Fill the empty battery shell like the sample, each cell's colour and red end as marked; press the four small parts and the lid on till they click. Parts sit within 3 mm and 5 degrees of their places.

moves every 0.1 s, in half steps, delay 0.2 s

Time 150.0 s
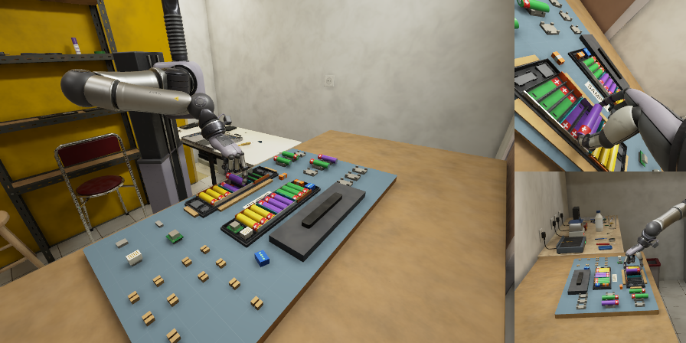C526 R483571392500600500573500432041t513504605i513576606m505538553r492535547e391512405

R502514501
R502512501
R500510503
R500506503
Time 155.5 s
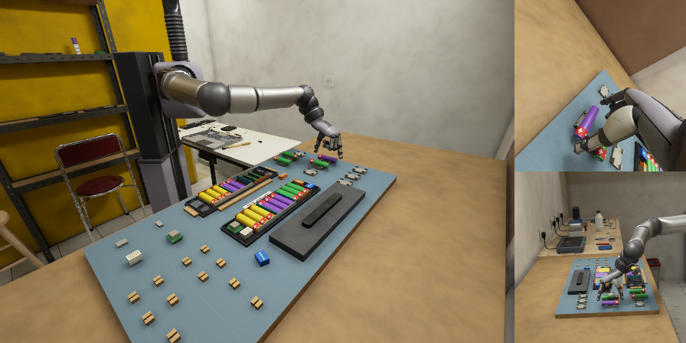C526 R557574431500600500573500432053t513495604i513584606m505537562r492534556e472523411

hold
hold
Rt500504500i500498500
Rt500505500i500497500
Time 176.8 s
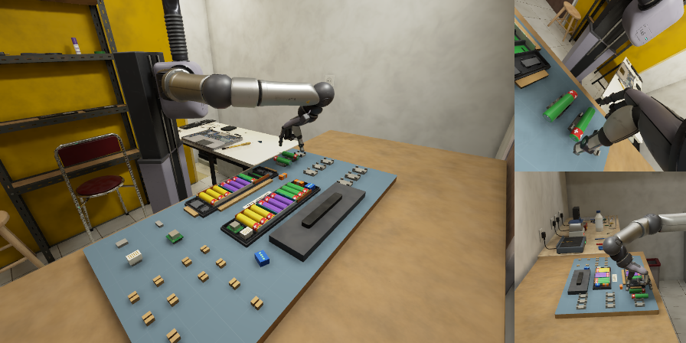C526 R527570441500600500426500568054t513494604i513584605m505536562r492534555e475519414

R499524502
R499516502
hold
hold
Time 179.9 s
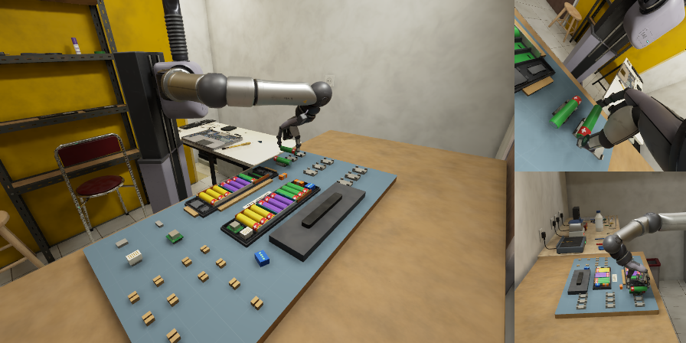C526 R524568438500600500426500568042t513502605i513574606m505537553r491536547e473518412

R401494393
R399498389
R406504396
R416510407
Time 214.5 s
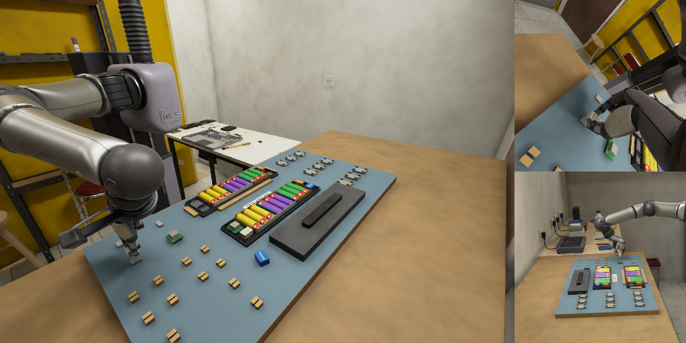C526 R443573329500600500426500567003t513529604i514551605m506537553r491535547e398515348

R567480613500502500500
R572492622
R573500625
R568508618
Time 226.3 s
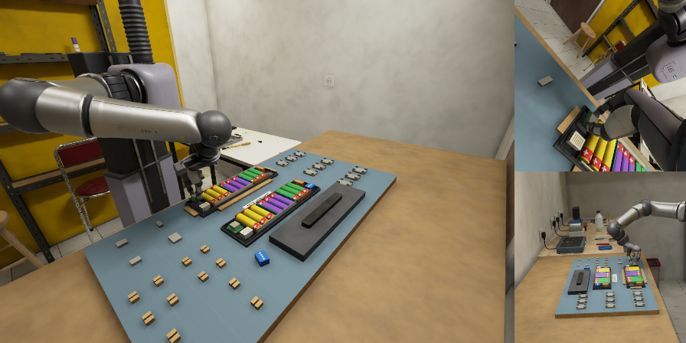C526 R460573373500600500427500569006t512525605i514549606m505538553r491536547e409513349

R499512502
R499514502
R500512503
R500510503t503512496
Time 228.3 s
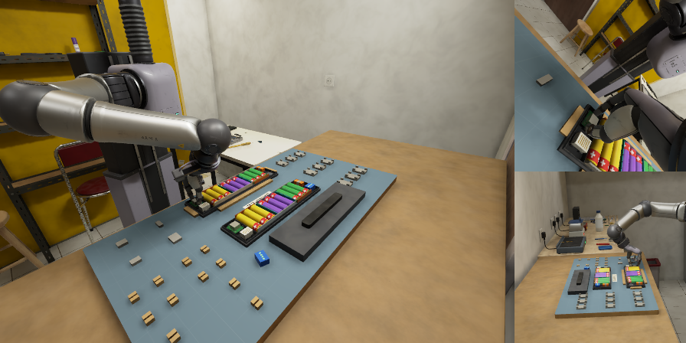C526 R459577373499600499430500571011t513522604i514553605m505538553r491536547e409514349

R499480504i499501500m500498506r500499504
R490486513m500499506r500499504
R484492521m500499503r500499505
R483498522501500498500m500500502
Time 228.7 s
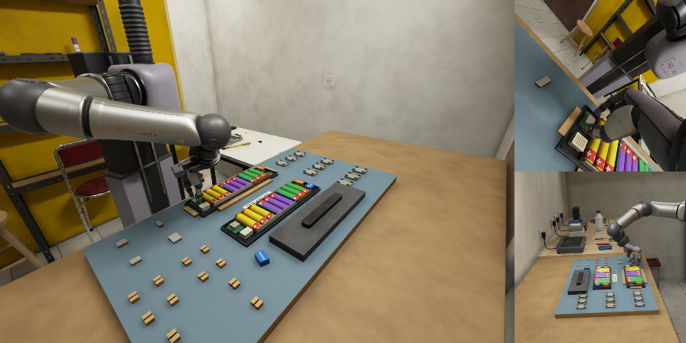C526 R460574373499600499430500571011t513522604i513556605m505536557r491535550e408514349

R487502520m500500502r501499503
R492510514
R495518509m500500502
R499522504
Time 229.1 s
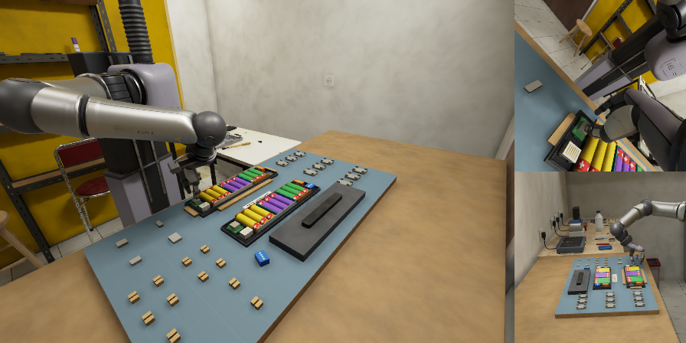C526 R457574376500600500430500571011t513522604i513556605m505536560r492534555e406513349

R499522502m500501501
R499524502m500501501
R499524502t499501500
Rt498501500
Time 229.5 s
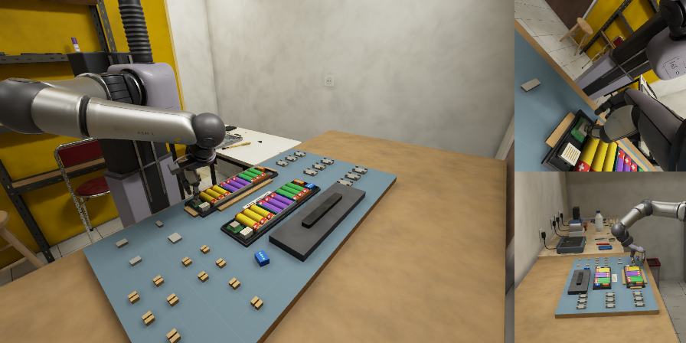C526 R457575377501600499430501571011t514522604i513556605m505536562r492533555e406514349

hold
Rt498501501
hold
Rt498501501
Rt497501501
R500520500
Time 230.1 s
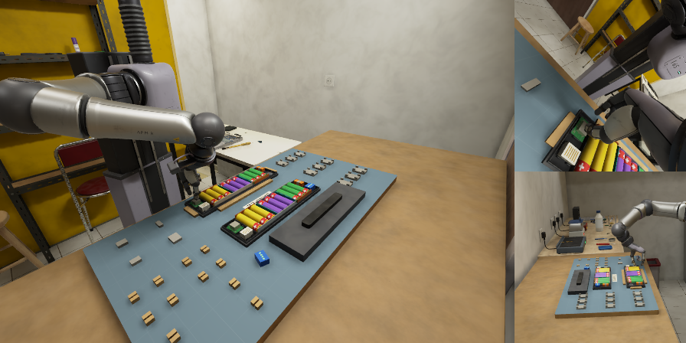C526 R457575377502600498430503571011t514522604i513556605m505536562r492533555e406514349

R499506502
R499490502t497498501i500503500
R499480502t497497500
R502472501503502502500i500503500
R506466495502508501500t500498500
R517466485502520501500t502499500
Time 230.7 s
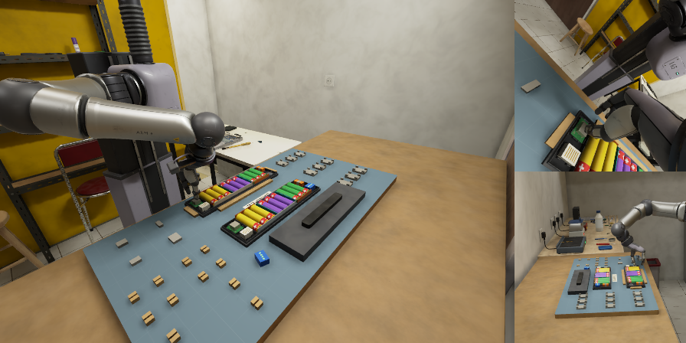C526 R457574377501600499430501571013t511521605i513558605m505537562r492533555e406513349

R534470463502542501500e496500499
R553474442500562500500e503502500
R570482423500584500500e500504500
R581488411500600500500e510506500
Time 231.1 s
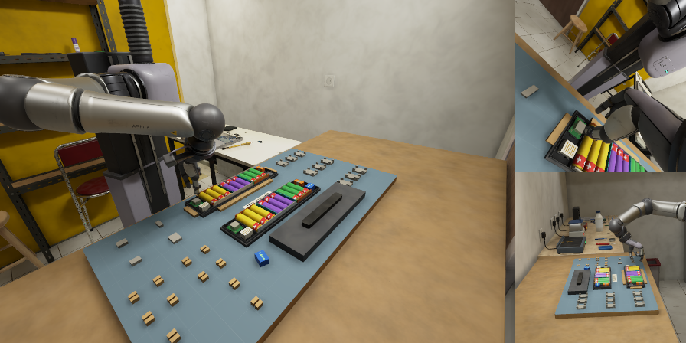C526 R459569375500600500437500577016t512519605i513559605m505537562r492533555e405512349

R589494402500610500500
R591496399498612499500
R593498397498614499500
R593498397498614499500
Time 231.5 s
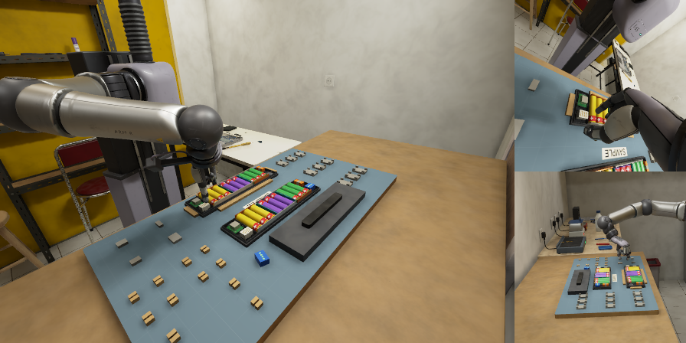C526 R471567362500600501481499598016t512519605i513559605m505537562r492533555e407513349

R594500396498616499500
R593504397498614499500
R588510403498606499500
R576516415498594499500
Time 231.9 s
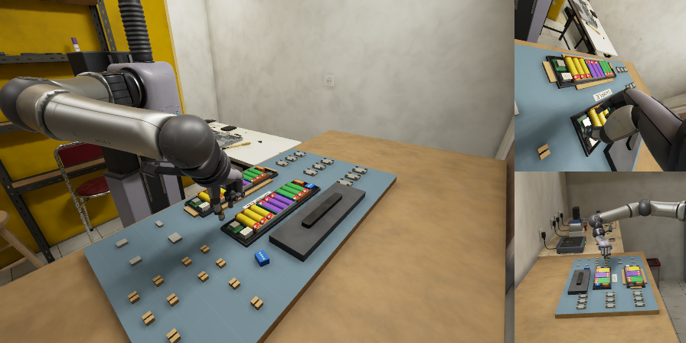C526 R483567347500600500534500594016t512519605i513559605m505537562r492533555e411513349

R560520435498574499500
R543522455498552499500
R524516476498530499500
hold
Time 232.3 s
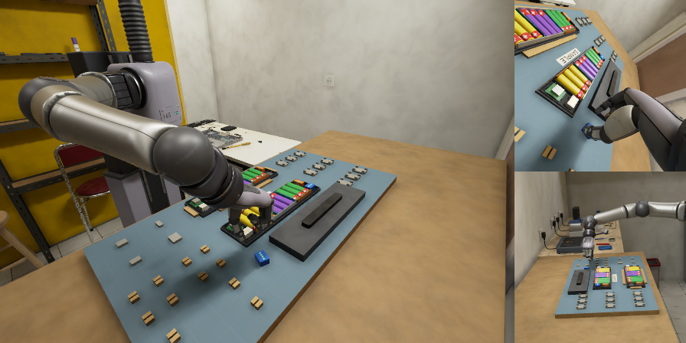C526 R497569330500600501582500557016t512519605i513559605m505537562r492533555e417514351

hold
hold
hold
R500512503499502502500
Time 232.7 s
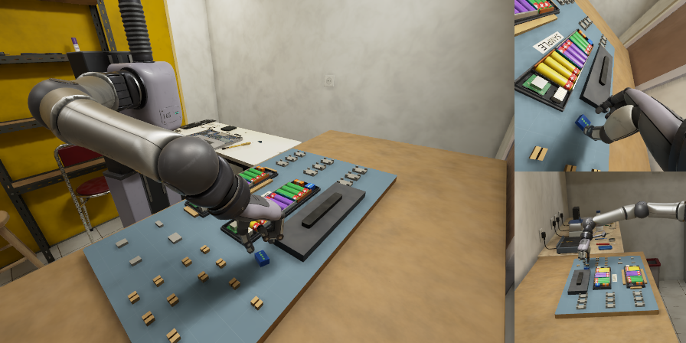C526 R501571327500600500589500546016t512519605i513559605m505537562r492533555e419514351

R500524503
R499534504e500520500
R498536503500502500500
R499528502
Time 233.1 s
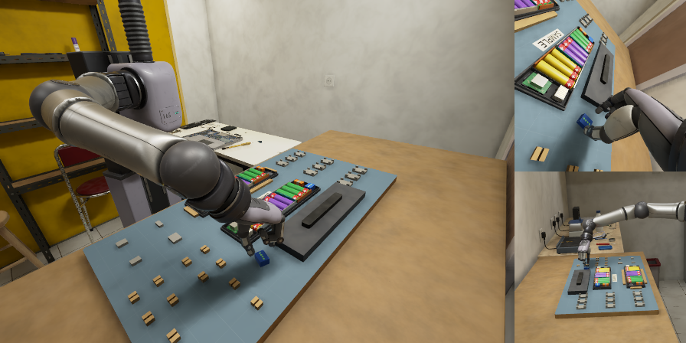C526 R501574327499600500589500545016t512519605i513559605m505537562r492533555e419515352

R499518502
R500508503
R499504504
hold
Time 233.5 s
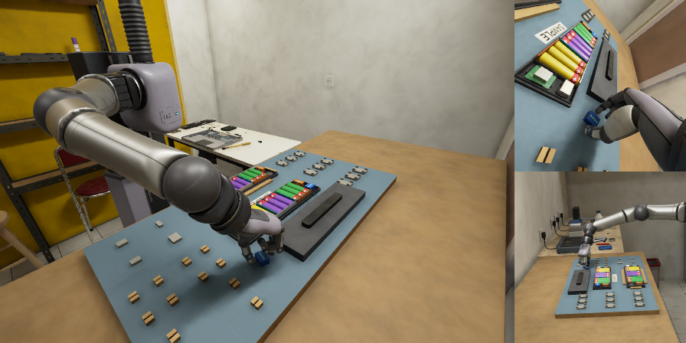C526 R501578327500600500590500544016t512519605i513559605m505537562r492533555e419518352

Rt500506500i500496500
Rt500507500i500495500
Rt500507500i500495500
Rt500506500i500495500
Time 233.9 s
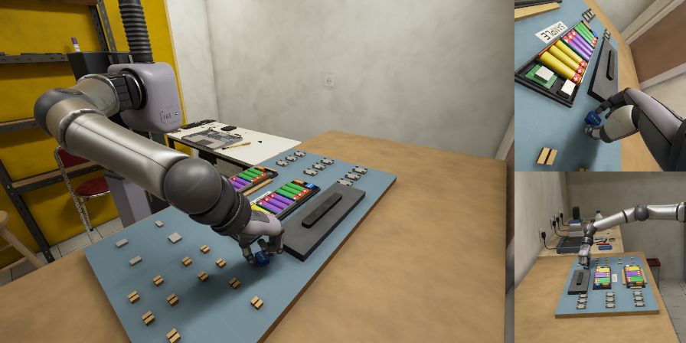C526 R501579327500600500590500544013t513522605i513558605m505537562r492533555e419518352

Rt500506500i500495500
Rt500504499i500497499
Rt501508497i501493497m500500498r500501499
Rt501512495i502488496m500500497r500500497
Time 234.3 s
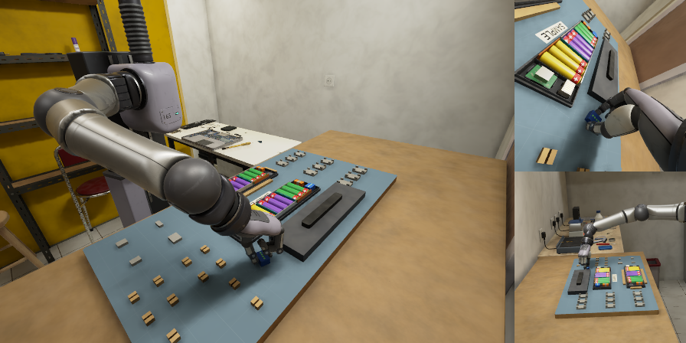C526 R500579327500600500590500544006t512527606i513554606m505537562r492533555e419518352

hold
Rt501512496m500500497r500500498
Rr500500498
Rm500500497r500500498
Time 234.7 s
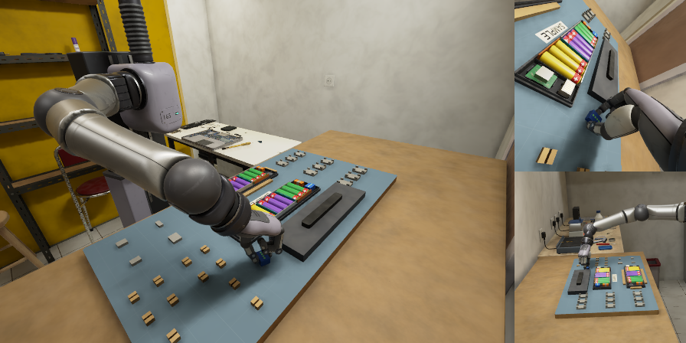C526 R500579327500600500590500544005t513528604i513553605m505537560r492534553e419518352

hold
Rm500500497r500500498
hold
R499496502
R499486502m500501498r500501498
R499474504
R501458516498506499500
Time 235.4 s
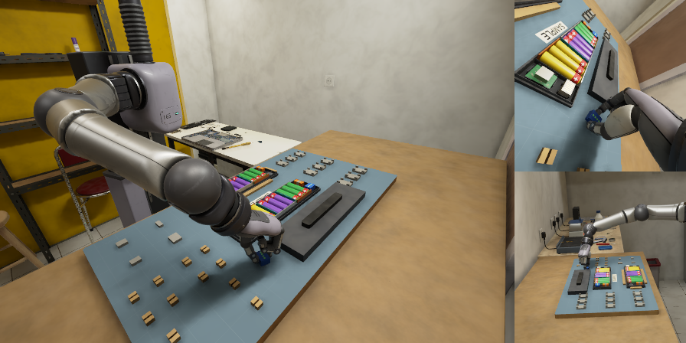C526 R500579327500600500590500544005t513528604i513553605m506537555r492534549e419518352

R501446534498514499500
R504444566500528500500r499501499
R506452601500540500500
R508466630500550500500
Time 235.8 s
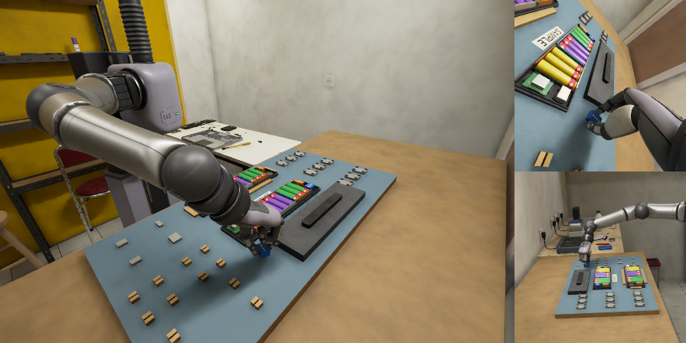C526 R501574329500600500591500542005t513528604i513553605m506538553r492535548e417515351

R510478650501558498500
R511486653501558498500e509392527
R510492644502554497500e544368552
R505496628501552498500e562364571
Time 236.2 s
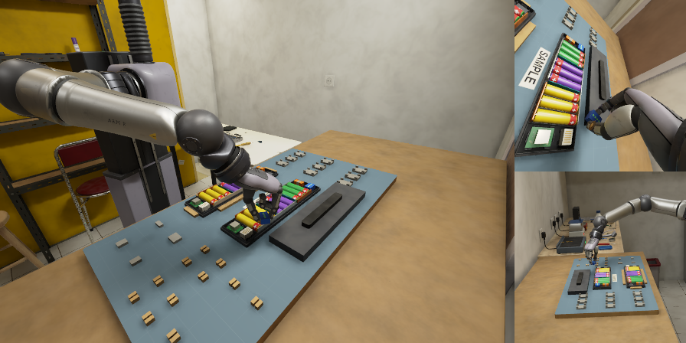C526 R502568345499600498598501519005t513528604i513553605m506538553r491536547e409505350

R501500622503552500500e568390573
R500500627503556500500e567428564
R505500638503560500500
R511500653501564498500
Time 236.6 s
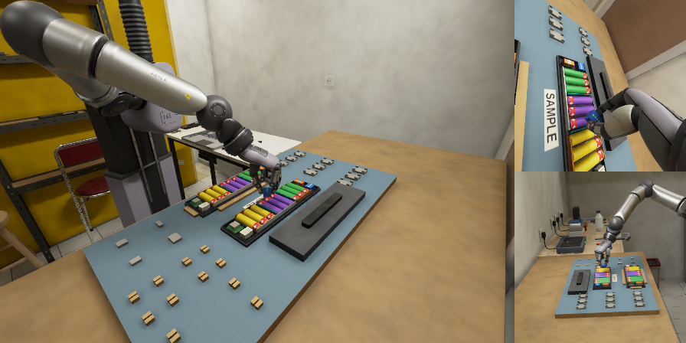C526 R504567367499600499600501490005t513528604i513553605m506538553r491536547e417485359

R513502662500568497500
R513510662500566497500
R510516647500560497500
R506520613501546498500
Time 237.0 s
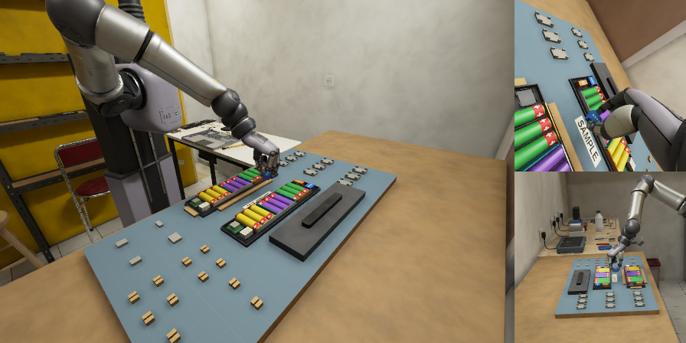C526 R505567389499600499591501458005t513528604i513553605m506538553r491536547e431479369

R503522578501532498500
R500522546501518498500
R500520523
R500514510
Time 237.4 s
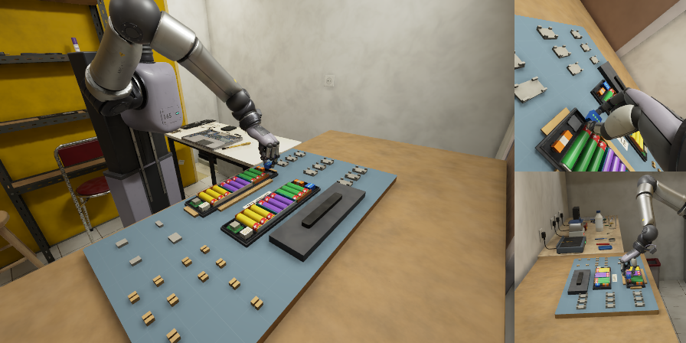C526 R507570408499600499577500436005t513528604i513553605m506538553r491536547e445480383

R500508503e505510496
hold
hold
hold
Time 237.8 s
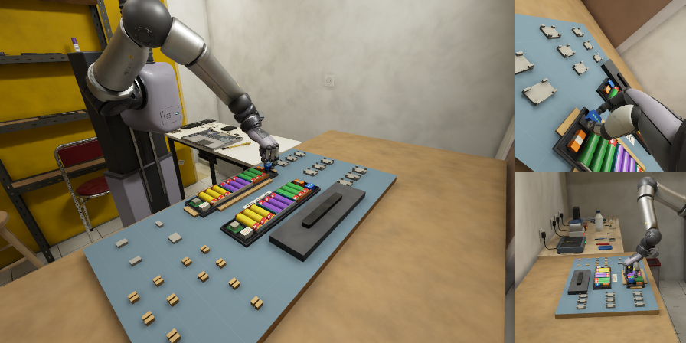C526 R507573412500600500573500432005t513528604i513553605m506538553r491536547e448481386

hold
hold
R497500500499502502500
R498502499498504503500
R498506499
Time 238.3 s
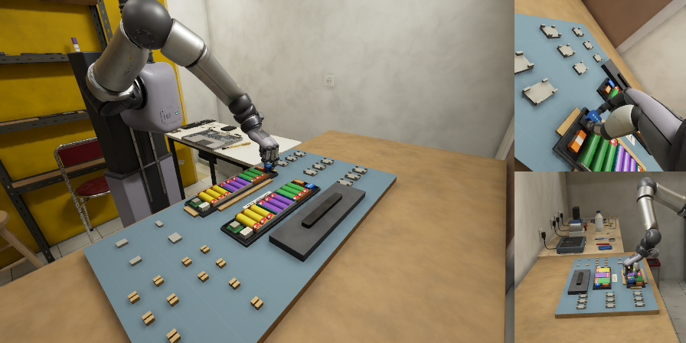C526 R507573412500600500573500432005t513528604i513553605m506538553r491536547e448482385

R500510500
R499514502
R499514502
R499514502
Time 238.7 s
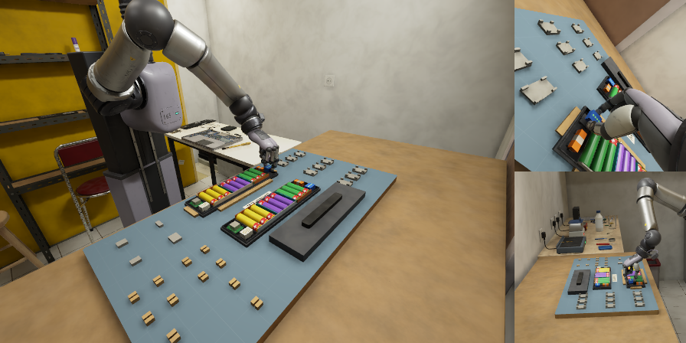C526 R507574411499600499572500431005t513528604i513553605m506538553r491536547e449482386

R499510502
R499508502
hold
hold
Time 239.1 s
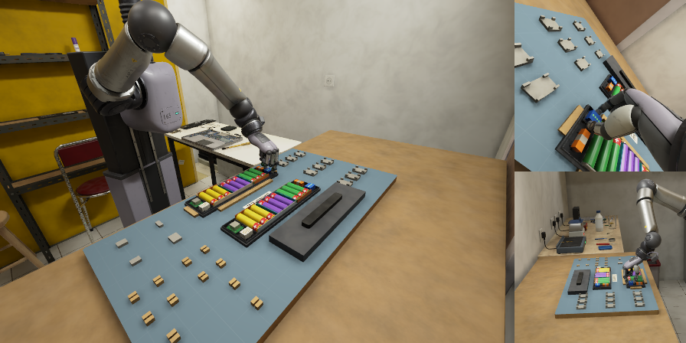C526 R507577411499600499572500431005t513528604i513553605m506538553r491536547e450484386

hold
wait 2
Rt500511497i502488496r500501500
hold
hold
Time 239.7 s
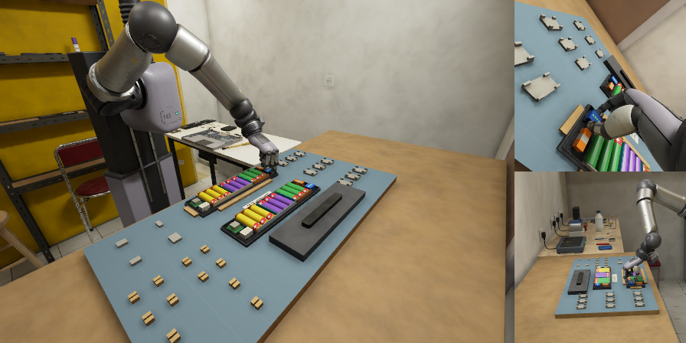C526 R507577411499600499572500431005t513528604i513553605m506538553r491536547e450484386

hold
Rt501507498i501493498
Rt500501500i500499500
Rt500499500i500501500
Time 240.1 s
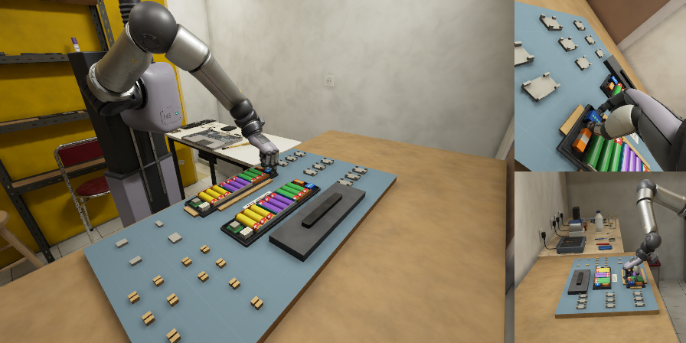C526 R507577411499600499572500431006t512527605i513553605m506538553r491536547e450484386

Rt500498500i500503500
Rt500496500i500504500
hold
Rt500496500i500504500
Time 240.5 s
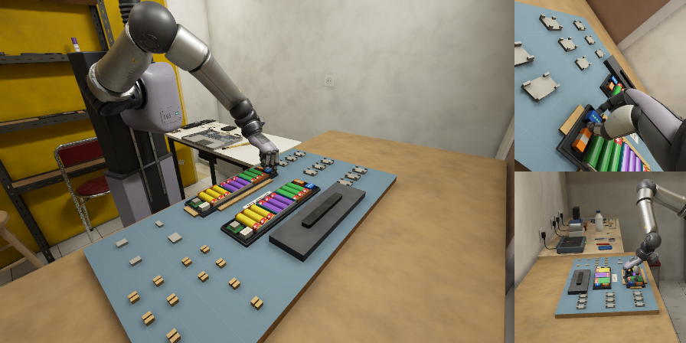C526 R507577411499600499572500431007t512526605i513554605m506538553r491536547e450484386

Rt500495500i500505501
R499498502i499506501
R500490500t499494501
R500484500i499506501
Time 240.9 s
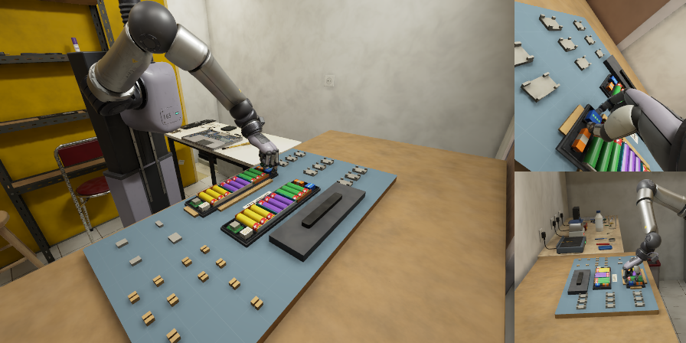C526 R507577411499600499572500431008t512526604i513554604m506538553r491536547e450484386

R501478498t499494501i499506501
R504480495t500495501i500502501
R511484486i500497500
R518492481501500498500t501500500m500499504r500499504
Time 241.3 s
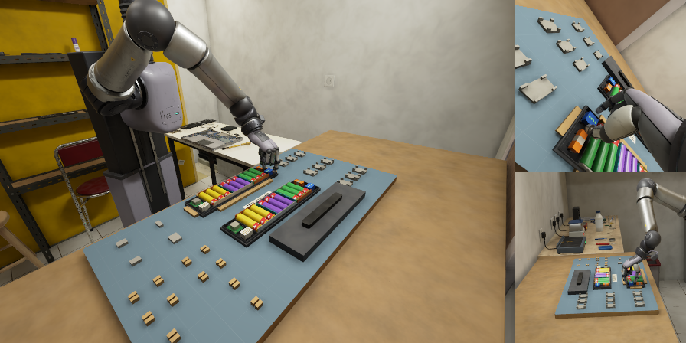C526 R507575411499600499572500431016t512521605i512560606m506538553r491536547e450483386

R519500479t501502499m500498506
R515506481m500499506r500499504
R509514489501500498500m500500504r500499504
R504518495m500501503r500499504
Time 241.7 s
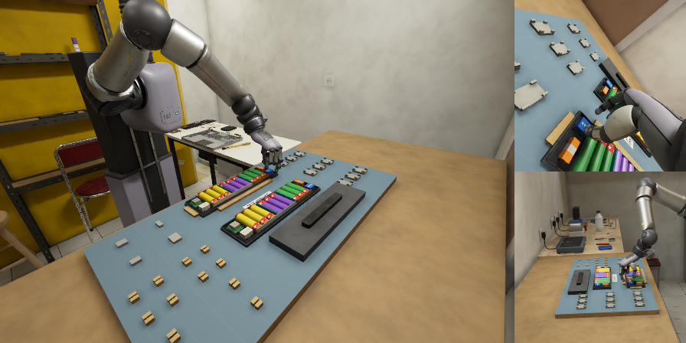C526 R509574408499600500572500431014t512521605i512557605m506536558r491535550e448482385

R500520500m500500502r500499503
R500524500m500500502
R500526500t500501501
hold
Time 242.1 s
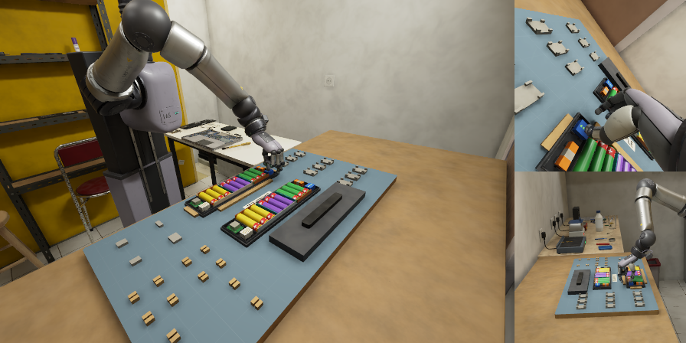C526 R510575407500600500572500431013t512521604i513557605m506536561r491534554e449483384

hold
Rt501501501
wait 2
R501508498e501506498
R501492498
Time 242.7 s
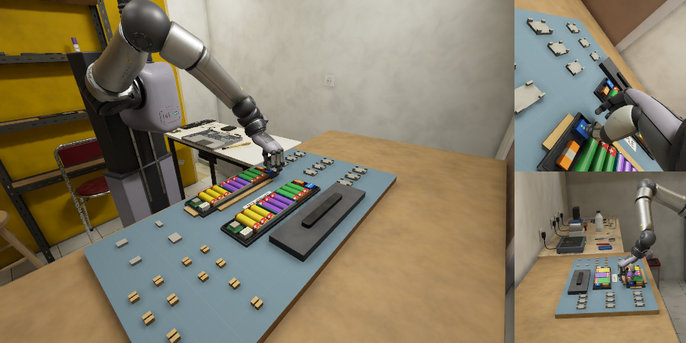C526 R510575407500600501572501431013t512522604i513557605m506536562r491534555e449484384

R501480498t501500501
R498472499
R488472493
R475478480t500500499r500500501
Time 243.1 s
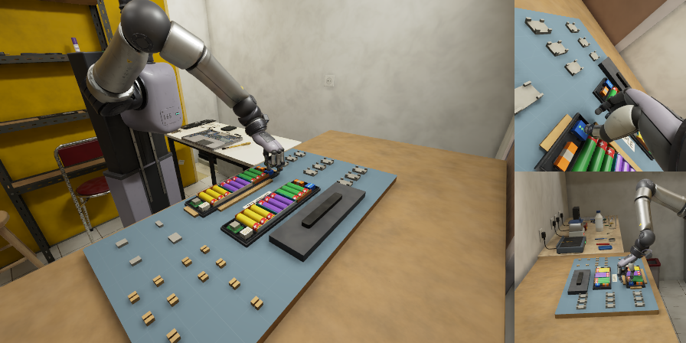C526 R510574407499600501572501431013t513522605i513557605m506536562r491534555e448484384

R449488455498500499500
R424492428e431480439
R395496403e401482418
R378496390500498500500
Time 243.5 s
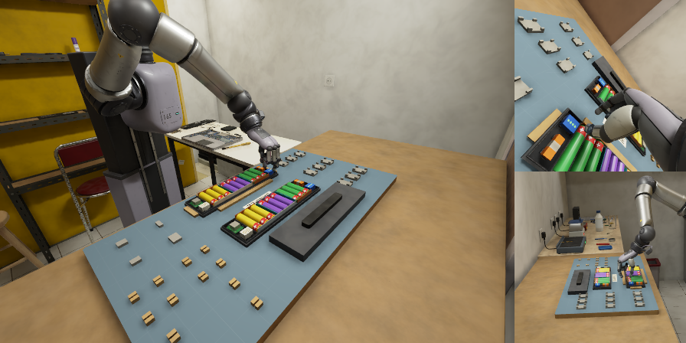C526 R506571403500600500572500431012t513522604i513557605m506536562r491534555e444480381

R375498390
R385500400
R411500426
R437500451
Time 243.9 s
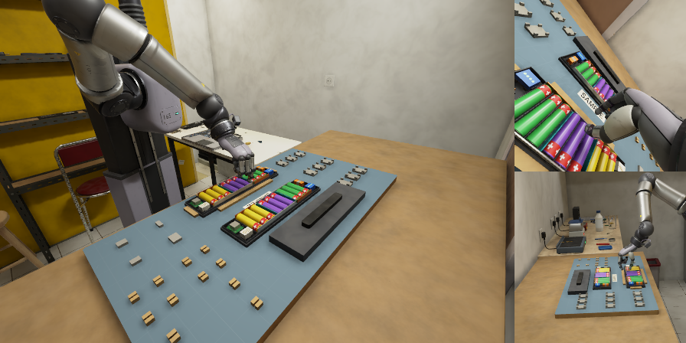C526 R488570385500600500573499431013t513522604i513557605m506536562r491534556e427478368

R464500475
hold
R495500496
hold
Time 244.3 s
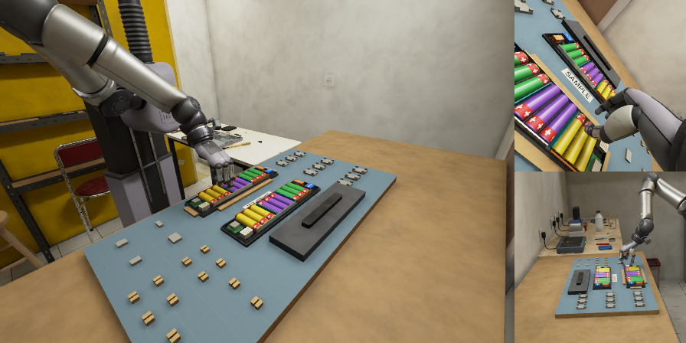C526 R477570377500600500573500432013t513522604i513557605m506536562r491534556e411478361

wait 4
R502498501
hold
hold
R496504525507500508500
R490512548515498514500
R486514567518498519500
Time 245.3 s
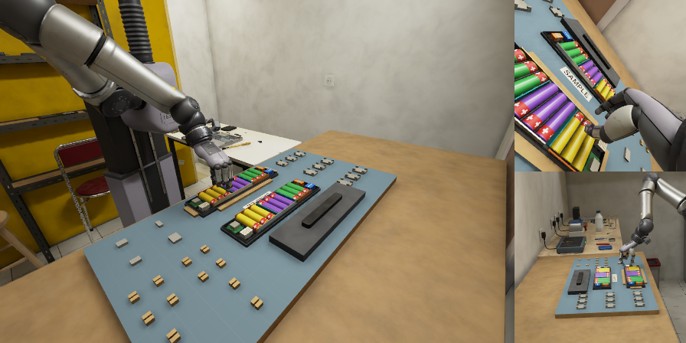C526 R477570377500600500573500432013t513522604i513557605m506536562r491534556e410478361

R484512569520498520500
R488512551515500517500
R491512531
R497510513
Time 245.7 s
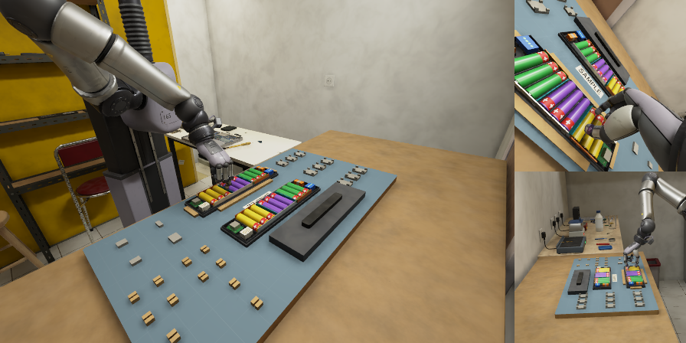C526 R475572385492599508573511433013t513522604i513557605m506536562r491534556e414477363

hold
R502502504
R504500505
hold
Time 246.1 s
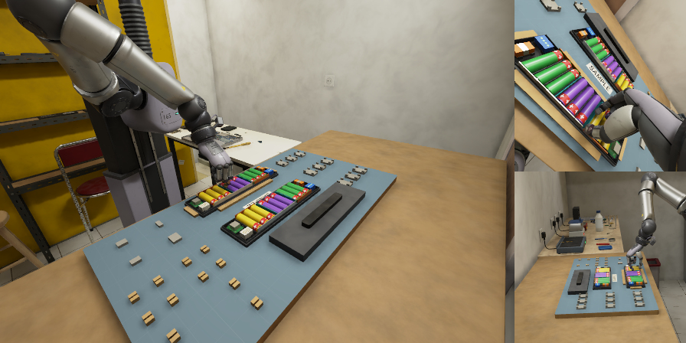C526 R474573389488599512572517433012t513522604i513557605m506536562r491534556e417477364

R502500504
R500494503
R499488502
R498488499496508495500
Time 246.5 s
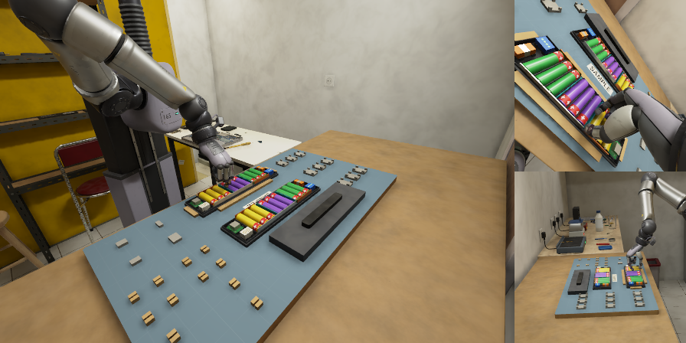C526 R475573389488599512572517433012t513522604i513557605m506536562r491534556e417477364

R498490496492520491500
R496494492481544485500
R493496487472564481500e556498526
R480500487464578477500
